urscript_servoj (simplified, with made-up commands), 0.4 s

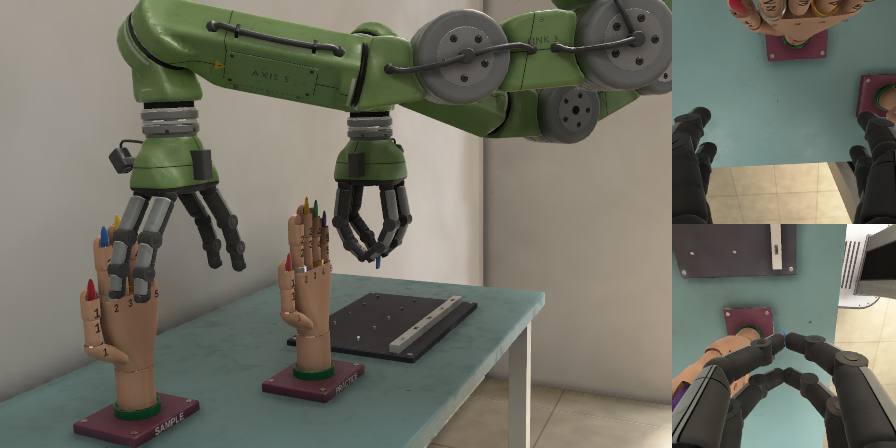R joints -55 -2 57 56 122 144 -7, 342 170 987, 1 -1 -100, -100 -8 -1, 0, tips 18 -5 147, 18 8 147, -18 5 146, -18 -6 146. L joints 36 -18 93 29 133 129 -173, 423 449 1007, 0 0 -100, 0 -100 0, 126, tips 18 74 147, 18 -74 147, -18 -74 147, -18 74 147. Torso joints 812. Base. Camera -144 1014 1185, 53 -83 -16, -84 -54 -3
right: servoj([-0.9576, -0.0396, 1.0035, 0.9734, 2.1346, 2.5158, -0.1242])
right: rq_move(255)
right: set_thumb([0.018, -0.005, 0.147])
right: set_index([0.018, 0.008, 0.147])
right: set_middle([-0.018, 0.005, 0.146])
right: set_ring([-0.018, -0.006, 0.146])
left: servoj([0.6311, -0.3188, 1.6144, 0.4981, 2.3292, 2.2566, -3.0140])
left: rq_move(0)
left: set_thumb([0.018, 0.074, 0.147])
left: set_index([0.018, -0.074, 0.147])
left: set_middle([-0.018, -0.074, 0.147])
left: set_ring([-0.018, 0.074, 0.147])
set_torso([0.812])
set_base([0.000, 0.000, 0.0000])

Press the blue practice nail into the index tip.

right: servoj([-1.0257, 0.3346, 0.8962, 0.7297, 2.1045, 2.5642, -0.0821])
right: set_thumb([0.018, 0.004, 0.142])
right: set_index([0.018, -0.005, 0.140])
right: set_middle([-0.018, -0.007, 0.141])
right: set_ring([-0.018, 0.005, 0.140])
set_base([0.000, 0.000, 0.0002])
